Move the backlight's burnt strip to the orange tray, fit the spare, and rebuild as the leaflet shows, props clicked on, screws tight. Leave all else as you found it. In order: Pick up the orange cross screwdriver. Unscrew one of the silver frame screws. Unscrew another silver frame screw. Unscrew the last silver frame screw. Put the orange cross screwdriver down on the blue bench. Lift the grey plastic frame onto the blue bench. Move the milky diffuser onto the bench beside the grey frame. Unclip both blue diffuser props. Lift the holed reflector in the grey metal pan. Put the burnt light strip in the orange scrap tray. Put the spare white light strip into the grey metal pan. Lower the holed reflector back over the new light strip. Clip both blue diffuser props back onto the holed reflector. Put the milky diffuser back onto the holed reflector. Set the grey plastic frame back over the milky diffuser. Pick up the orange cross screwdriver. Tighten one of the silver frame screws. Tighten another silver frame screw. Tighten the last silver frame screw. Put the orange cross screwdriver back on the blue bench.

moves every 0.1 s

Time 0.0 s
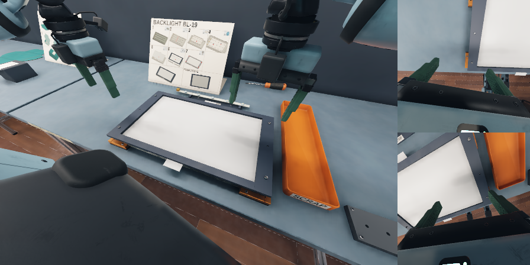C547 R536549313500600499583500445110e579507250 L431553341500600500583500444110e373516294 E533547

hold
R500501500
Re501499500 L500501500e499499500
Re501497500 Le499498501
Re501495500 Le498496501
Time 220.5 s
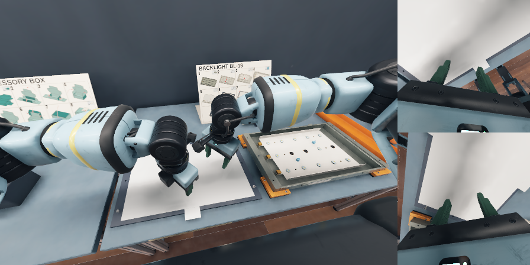C545 R519605318500600500424500565062e593531308 L488605295500600500576500435062e411547285 E490545

B501494500
B501490500
B501487500
B502485500
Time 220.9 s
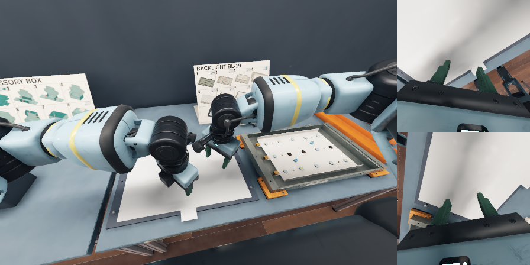C545 R519605318500600500424500565062e593531308 L488605295500600500576500435062e411547285 E490545

B502483500
B502480500
B503478500
B503475500
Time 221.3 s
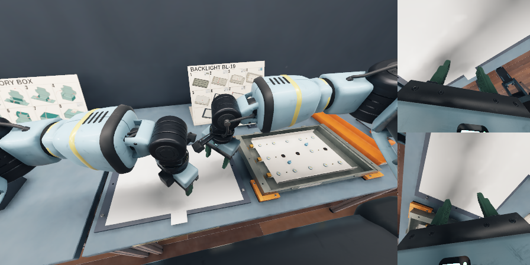C545 R519605318500600500424500565062e594531308 L488605295500600500576500435062e412547286 E490545

B503473500
B503471500
B503470500
B503468500
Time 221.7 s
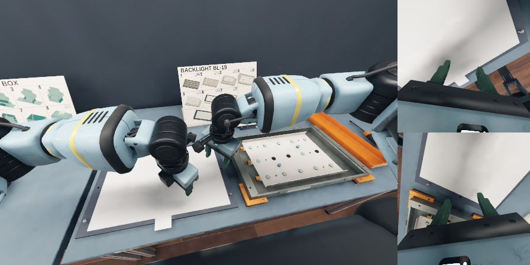C545 R519605318500600500424500565062e593531308 L488605295500600500576500435062e411547285 E490545

B504466500
B504464500
B504463500
B504463500
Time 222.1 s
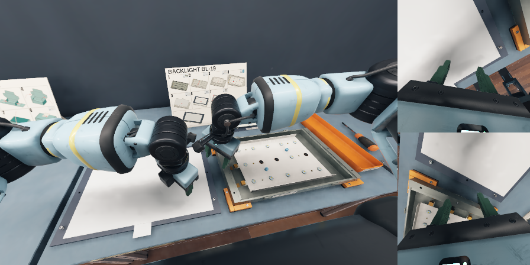C545 R519605318500600500424500565062e593531308 L488605295500600500576500435062e411547285 E490545

B504462500
B505461500
B505460500
B504460500
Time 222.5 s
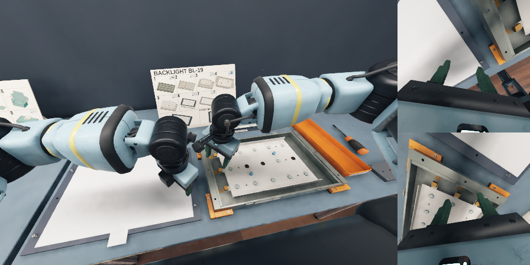C545 R519605318500600500424500565062e593531308 L488605295500600500576500435062e411547285 E490545

B504460500
B504461500
B505461500
B505462500
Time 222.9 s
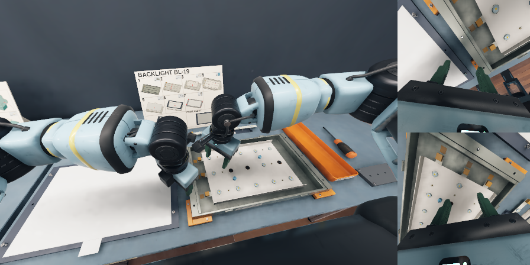C545 R519605318500600500424500565062e595531308 L488605295500600500576500435062e413547286 E490545

B504463500
B504463500
B504464500
B504466500
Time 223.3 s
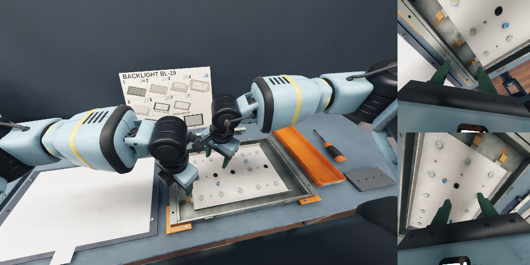C545 R519605318500600500424500565062e595531308 L488605295500600500576500435062e413547286 E490545

B503468500
B503469500
B503471500
B503473500
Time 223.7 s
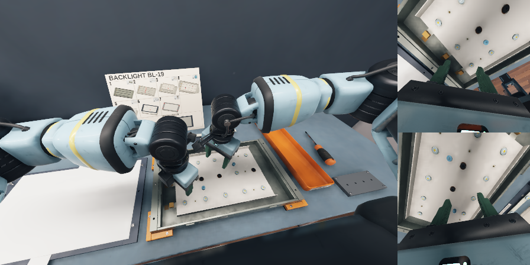C545 R519605318500600500424500565062e593531308 L487605295500600500576500435062e411547286 E490545

B503475500
B503477500
B502480500
B502483500
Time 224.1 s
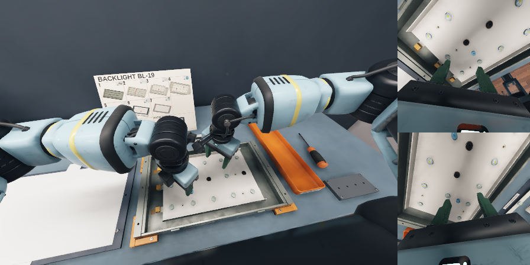C545 R519605318500600500424500565062e592531307 L487605295500600500576500435062e411547285 E490545

B502485500
B501487500
B501490500
B501493500
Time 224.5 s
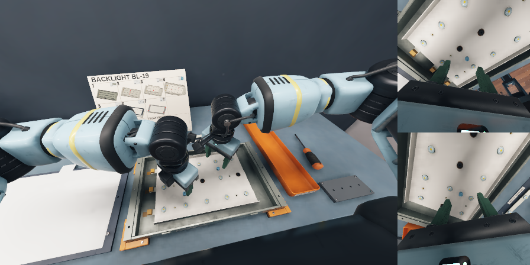C545 R519605318500600500424500565062e592531308 L487605295500600500576500435062e411547285 E490545

hold
hold
hold
hold
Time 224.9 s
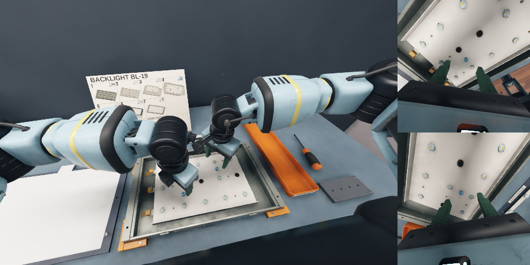C545 R519605318500600500424500565062e593531308 L488605295500600500576500435062e411547286 E490545

hold
R504510498500500500468 L502510498500500500468
R506519496 L504520495
R504525497 L503526496
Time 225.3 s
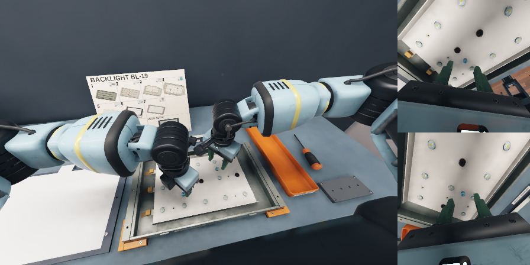C545 R520608317500600500424500565047e594533308 L488608294500600500576500435049e412550286 E490545

R501524500 L501525499
R500521500 L500522500
R500515500 L500515500
R500508500 L500508500
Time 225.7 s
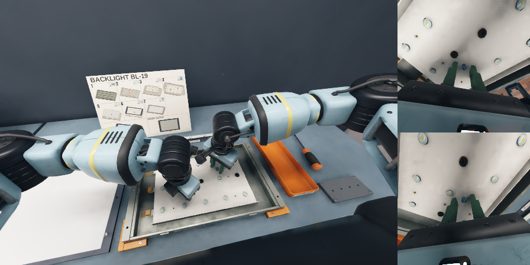C545 R520618317500600500424500565030e593538308 L489619294500600500576500435030e412555285 E490545

R500503500
L500500500
hold
R500500500500500500470 L500500500500500500470
hold
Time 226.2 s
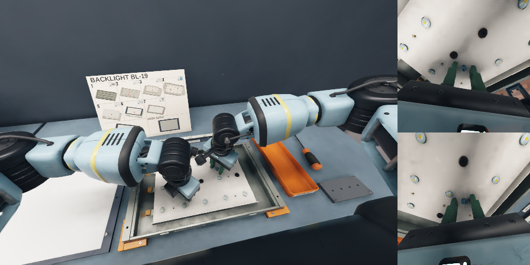C545 R520619317500600500424500565029e593539309 L489619294500600500576500435030e412556285 E490545

hold
hold
hold
hold
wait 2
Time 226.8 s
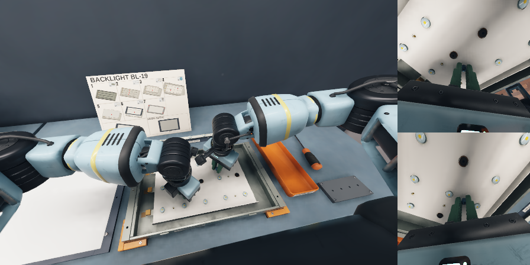C545 R520619317500600500424500565012e593539309 L489619294500600500576500435012e412556285 E490545

R501498499502500502500 L499499501498500498500
R502497498505500505500 L498497502496500495500
R503497498506500506500 L497497503495500494500
R504499497504500506500 L496499504495500495500
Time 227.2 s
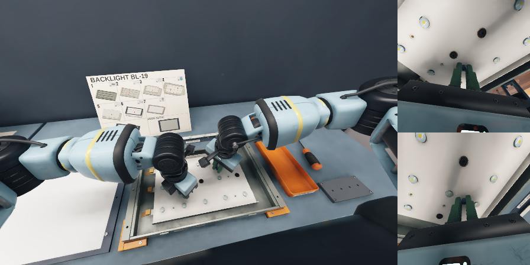C545 R521618317492599508424489564012e597539307 L489619294508599493575490435012e409557284 E490545

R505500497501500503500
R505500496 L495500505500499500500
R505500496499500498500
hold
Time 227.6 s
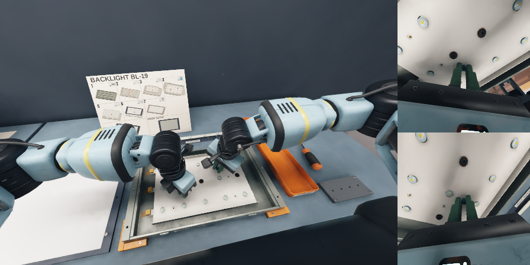C545 R521618317489599509424485564012e600539306 L489619294511599490575486436012e408558283 E490545

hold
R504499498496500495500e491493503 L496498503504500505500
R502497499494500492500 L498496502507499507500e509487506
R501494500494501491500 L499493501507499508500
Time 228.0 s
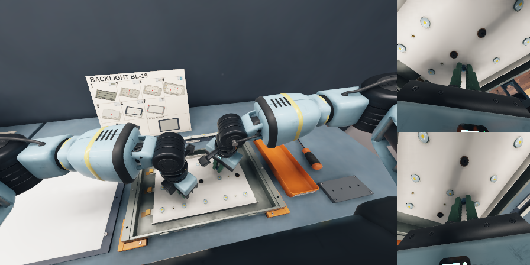C545 R521617316496600503424494564012e596537307 L488618294505600496576494436012e409556284 E490545

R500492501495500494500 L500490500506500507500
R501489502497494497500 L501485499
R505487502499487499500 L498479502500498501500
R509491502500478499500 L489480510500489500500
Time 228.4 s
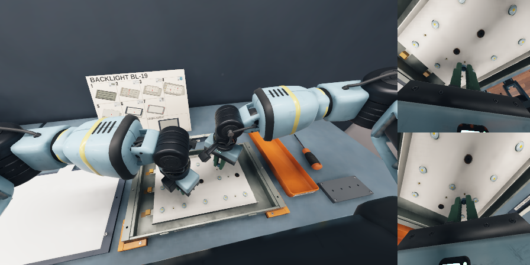C545 R522612317500600500416500554012e595535307 L488610295500600500578500438012e412550286 E490545

R513497502500471499500 L480486520500480500500
R514500503500468500500 L473493526500475500500
R515500504501467500500 L471497528500473500500
R515500503501466500500e512499494 L471500529500472500500
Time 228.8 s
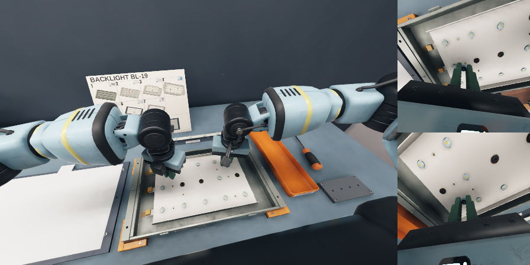C545 R529612318500600500400500508012e600535305 L476608306500600500596500472012e404549282 E490545

R515500503500466500500e511498494 L471500529500472500500
R515500503500466500500e513499493 L471500529500472500500
R515500504500466499500 L471500529500472500500
R515500503501466499500 L471499529501472500500
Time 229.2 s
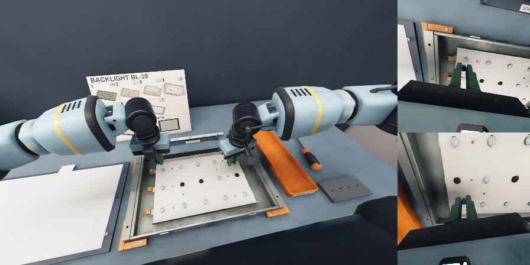C545 R535613320500600500409500458012e606535303 L463608319500600499599500514012e398549279 E490545

R515501503500466500500 L471500529501472500500
R515500503500467500500 L471499529500472500500e495497497
R516500504500467500500 L471500529500472500500e497496499
R516500503500466499500e510498493 L471499530501472500500
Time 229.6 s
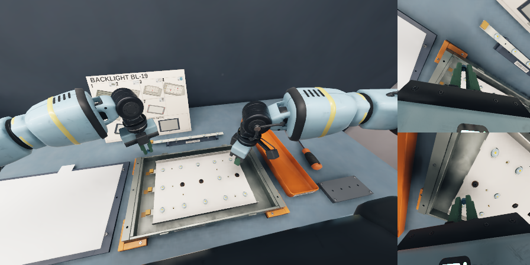C545 R542613321500600500441499419012e612536299 L450608332500600500584500554012e396548278 E490545

R515500503500466499500e510498493 L471501528500473500500
R514499504501466500500e511499492 L473506526500475500500
R515501503500466500500 L477515522500478500500
R515501503500467500500 L486521515501486500500
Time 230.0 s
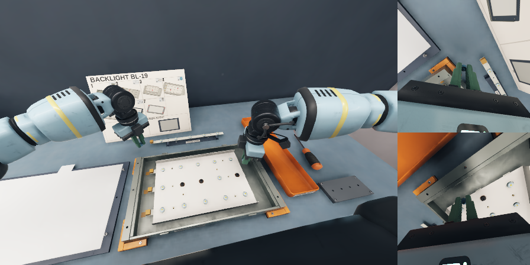C545 R548612322500600500489500401012e616536295 L439612342500600499560500580012e397550278 E490545

R514504503500470499500 L495527507501494500500
R509513502500479499500 L500527501
R505521501500488500500 L500521500
R502521500 L500516500
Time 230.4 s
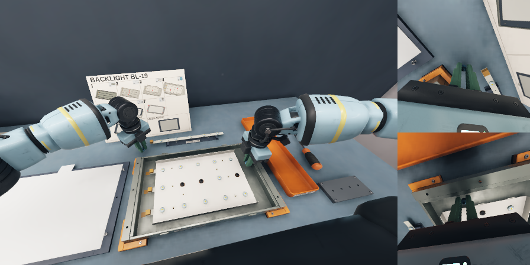C545 R552619323500600499516499401012e619539294 L439622343500600500558500582012e398555278 E490545

R500515500 L500511500
R499507500e497499502 L500506500
hold
hold
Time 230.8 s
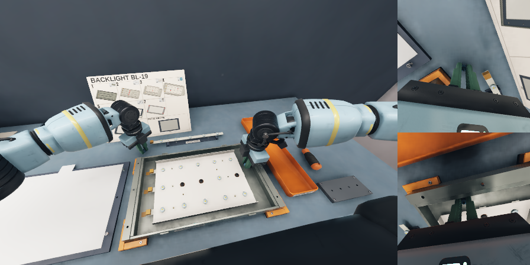C545 R551622323500600500516500401012e618540295 L439625343500600500558500582012e399557279 E490545

R501501500500499500500
hold
hold
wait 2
R500501500500500500515 L500500500500500500519
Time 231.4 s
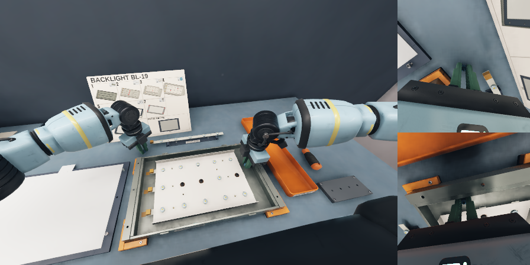C545 R552622323500600500517500401012e618540295 L439625343500600500558500582012e399557278 E490545

hold
hold
hold
hold
hold
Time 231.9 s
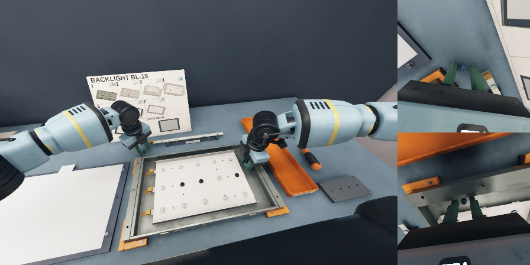C545 R552622323500600500517500402026e618540295 L439625343500600500558500582031e399557278 E490545

R500494500 L500492500
R500485500 L500480500
R500475500 L502465498500502500500
R500468499 L507455494500506500500e496476501
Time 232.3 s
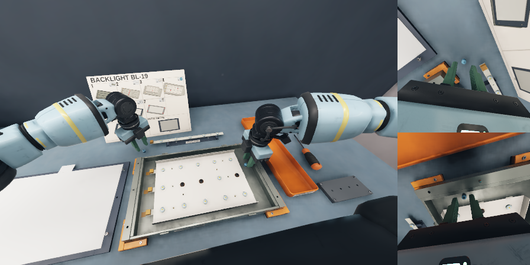C545 R552614323500600500517500401027e619538294 L439614343500600500560500580031e397554278 E490545

R501468500 L515461487500514501500
R501475500 L525480477500524501500
R500484500 L531495471499530500500
L533501470499532500500
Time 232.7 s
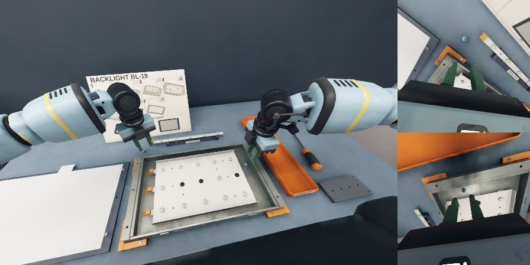C545 R552604323499600500517500401027e620534292 L450606332500600500585500553031e396548278 E490545

L534501470500533500500e504499503
R500500500e499496501 L534501470500533500500e506498504
L534500470499532500500e509499505
L534500470499532500500e511500506
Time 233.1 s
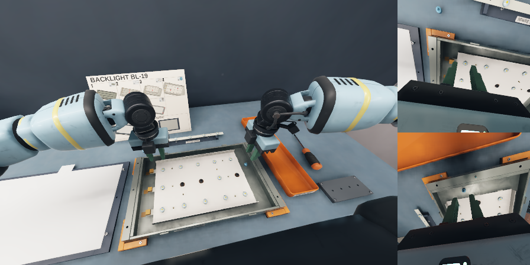C545 R552604323500600500517500401027e620533292 L466606319500600500600500506031e399548280 E490545

L533501470500532500500e512500507
L533502469500532500500
L534500470500532500500
L534500470499532500500
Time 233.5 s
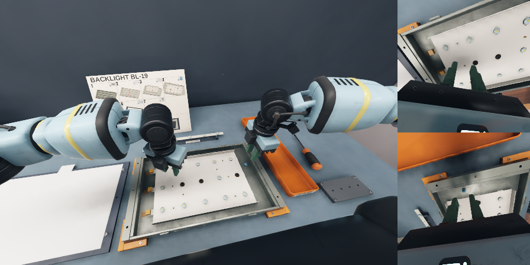C545 R552604323500600500517500401027e620533292 L478606307500600501593500464031e405548283 E490545

L534500470499532500500
L533500470500532500500
L533501470500532500500e528497510
L533501470500532500500
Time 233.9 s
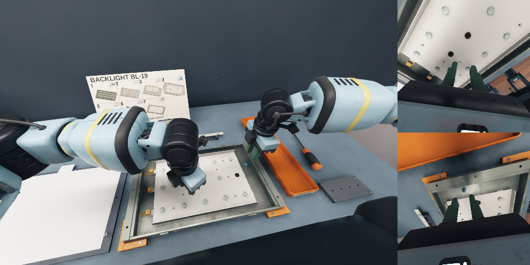C545 R552604323500600500517500401027e620533292 L493606294500600500565500424031e416548287 E490545

L533500471500532500500
L531500472499530500500
L526500476499525500500
L519501483500518500500
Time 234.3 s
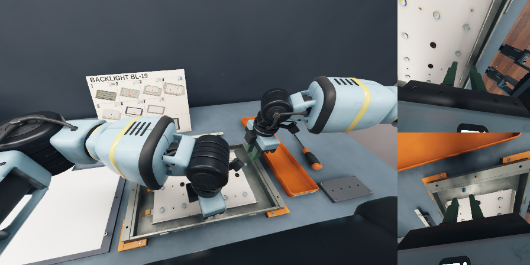C545 R552604323500600500517500401027e620533292 L507606281500600500523500403031e430548290 E490545

L511501490500511500500
L504500496
hold
hold
L500500500500500500500
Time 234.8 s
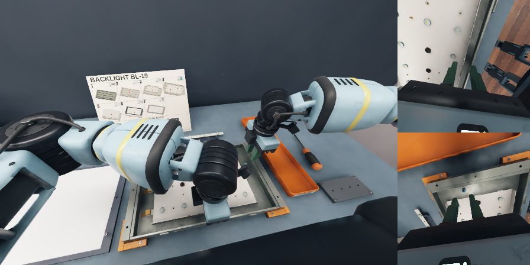C545 R552604323500600500517500401027e620533292 L509606280500600500517500401031e433548291 E490545

hold
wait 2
L500510500500500500486
L501520500
L501524499
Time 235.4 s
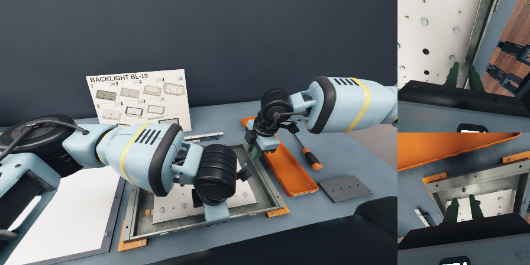C545 R552604323500600500517500401027e620533292 L509610279500600500517500401017e433550291 E490545

L501524500
L500520500
L500514500
L500507500
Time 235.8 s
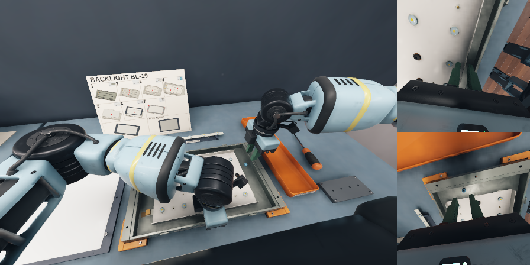C545 R552604323500600500517500401027e620533292 L509619279500600500517500401017e434555290 E490545

L500502500
hold
L500500500
L500500500500500499484
hold
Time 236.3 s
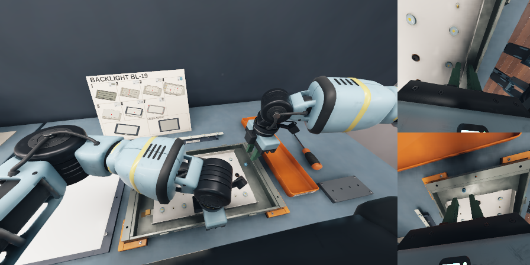C545 R552604323500600500517500401027e620533292 L509619279500600500517500401008e433556290 E490545

hold
hold
hold
hold
R500500500500500500508 L500493500e501491501
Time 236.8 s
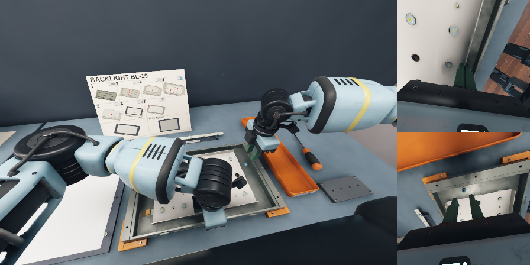C545 R552604323500600500517500401027e620533292 L509619279501600500516500401001e433556290 E490545

L499484500e500486501
L496472502
L487467504
L467477507
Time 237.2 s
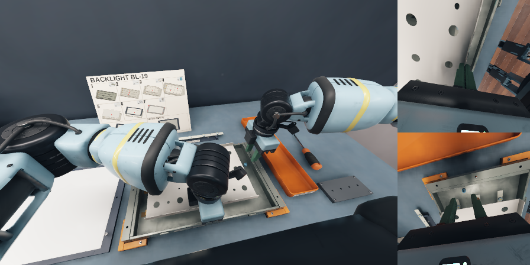C545 R552605323499600500517500401035e620533292 L505608281501600500516500401001e430549290 E490545

L447490509
L438498510
L437500510
L437500509501500501500e441495470
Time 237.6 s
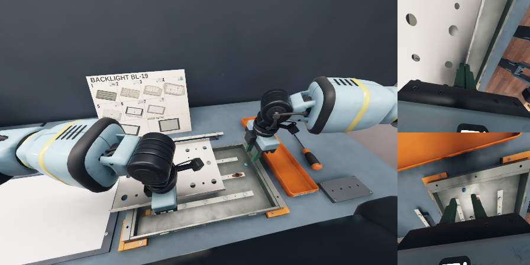C545 R552605323499600500517500401035e620533292 L479607285501600500517500401001e405548283 E490545

L437500508e443493464
L436500508
R497500499 L436500508
R487501495 L436500507
